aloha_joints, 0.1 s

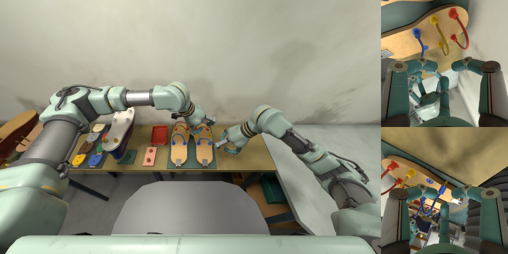R joints 42 44 -42 124 107 -106 -80, 425 -142 78, 12 45 -88, -99 11 -8, 29, tips 0 -22 133, 19 11 133, -19 12 133. L joints 85 22 -89 109 90 -71 -53, 498 -63 143, 25 -48 -84, 94 31 10, 29, tips 0 23 132, 20 -11 133, -20 -11 133. Torso joints 370. Base. Head 0 49. Camera 105 0 581, 66 0 -75, 0 -100 0
[1.487, 0.385, -1.561, 1.902, 1.572, -1.246, -0.922, 0.21, 0.000, 0.023, 0.132, 0.020, -0.011, 0.133, -0.020, -0.011, 0.133, 0.729, 0.777, -0.735, 2.166, 1.865, -1.847, -1.393, 0.20, 0.000, -0.022, 0.133, 0.019, 0.011, 0.133, -0.019, 0.012, 0.133, 0.370, 0.000, 0.000, 0.000, 0.001, 0.849]

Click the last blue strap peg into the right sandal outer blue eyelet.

[1.488, 0.393, -1.560, 1.894, 1.586, -1.244, -0.930, 0.21, 0.000, 0.023, 0.132, 0.021, -0.012, 0.133, -0.020, -0.011, 0.132, 0.733, 0.763, -0.753, 2.158, 1.855, -1.857, -1.380, 0.21, 0.000, -0.023, 0.133, 0.019, 0.012, 0.133, -0.020, 0.012, 0.133, 0.370, 0.000, 0.000, 0.000, 0.002, 0.849]
